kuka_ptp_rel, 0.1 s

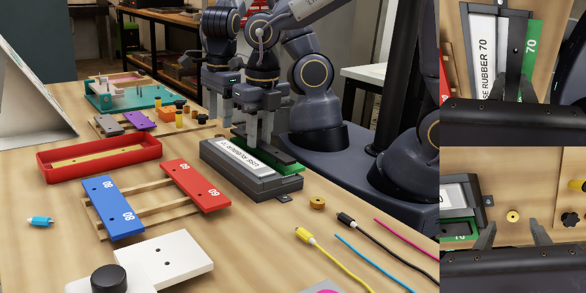R joints 29 11 46 122 -32 61 -147, 342 -191 921, 0 0 -100, 3 -100 0, 59. L joints -56 31 -16 107 -8 57 -43, 340 -23 926, 0 0 -100, -100 -2 0, 25. Torso joints 446. Base. Camera 786 613 1243, -44 -80 -40, -88 48 1

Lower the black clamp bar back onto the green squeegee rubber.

L: PTP_REL {A1 0.10, A2 0.21, A3 0.03, A4 0.19, A5 -0.01, A6 -0.41, A7 0.01}
L: GRIP(0.0)
